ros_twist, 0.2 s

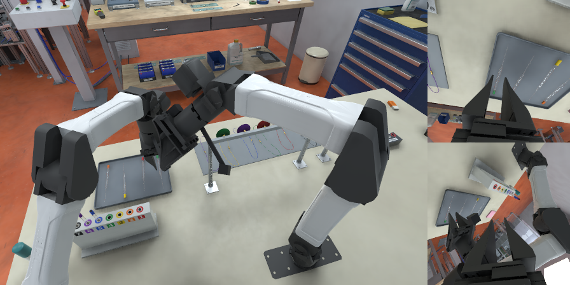R 271 6 225, -1 78 -62, -72 43 55, 22. L 411 40 58, 8 0 -100, -9 100 -1, 22. Camera -82 -20 647, 68 -17 -72, -24 -97 0

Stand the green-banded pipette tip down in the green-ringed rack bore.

right_twist: {linear: {x: -0.003, y: -0.001, z: 0.001}, angular: {x: 0.00, y: 0.00, z: 0.02}}
right_gripper: {position: 0.022}
left_twist: {linear: {x: 0.004, y: -0.011, z: -0.003}, angular: {x: 0.01, y: -0.01, z: -0.01}}
left_gripper: {position: 0.022}
